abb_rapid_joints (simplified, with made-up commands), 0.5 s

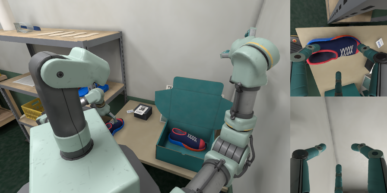R joints 79 -9 -8 99 59 -112 -10, 633 11 667, 84 53 -11, -37 70 61, 75, tips 0 -45 147, 39 23 146, -39 23 146. L joints -38 54 48 119 98 -114 -79, 257 577 119, 21 11 -97, 43 88 19, 107, tips 0 62 147, 53 -31 147, -53 -31 147. Torso joints 490. Base. Camera 24 -274 800, 47 73 -51, 84 -54 -1
T_ROB_R: MoveAbsJ [79.5,-8.9,-8.4,98.9,59.3,-112.3,-9.9], v10, fine, tool0;
T_ROB_R: g_MoveTo 74.5;
T_ROB_R: Set_thumb [0.0,-45.0,146.7];
T_ROB_R: Set_index [39.2,22.9,146.4];
T_ROB_R: Set_middle [-39.2,22.9,146.4];
T_ROB_L: MoveAbsJ [-38.5,53.8,47.6,119.3,97.7,-114.1,-79.1], v10, fine, tool0;
T_ROB_L: g_MoveTo 106.9;
T_ROB_L: Set_thumb [0.0,61.9,146.9];
T_ROB_L: Set_index [53.0,-30.6,146.8];
T_ROB_L: Set_middle [-52.8,-31.1,146.5];
Set_torso [490.4];
Set_base [0.0,0.0,0.0];

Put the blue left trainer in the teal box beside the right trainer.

T_ROB_R: MoveAbsJ [79.4,-8.9,-8.4,99.0,59.3,-112.3,-9.8], v10, fine, tool0;
T_ROB_R: g_MoveTo 75.0;
T_ROB_R: Set_thumb [0.0,-45.2,146.9];
T_ROB_R: Set_index [39.4,23.1,146.4];
T_ROB_R: Set_middle [-39.4,23.1,146.4];
T_ROB_L: MoveAbsJ [-39.2,53.1,48.0,119.8,96.4,-114.6,-78.4], v20, fine, tool0;
T_ROB_L: g_MoveTo 107.1;
T_ROB_L: Set_thumb [0.0,61.7,146.9];
T_ROB_L: Set_index [53.0,-30.4,146.8];
T_ROB_L: Set_middle [-52.9,-31.5,146.8];
